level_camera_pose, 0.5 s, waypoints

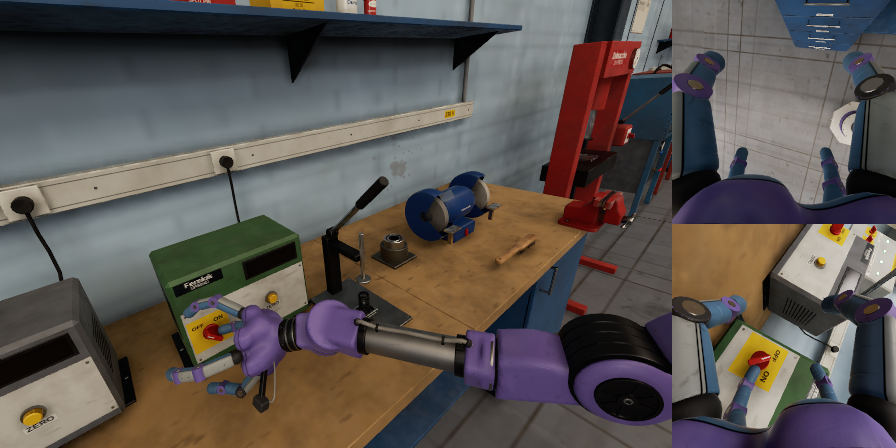R -304 466 461, -97 23 10, -19 -92 35, 139, tips 0 -80 179, 79 0 179, 0 79 179, -80 6 178. L -78 210 -235, -41 91 6, 1 -6 100, 195, tips 0 110 179, 110 0 179, 0 -110 179, -110 0 179. Camera 589, -3 41 91, 100 8 0
R424617365403523510481408535139t500500500i500500500m500500500r500500500 L480552191459591506501494600195t500500500i500500500m500500500r500500500

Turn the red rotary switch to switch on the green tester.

R422620363403524509481409536140r501489501
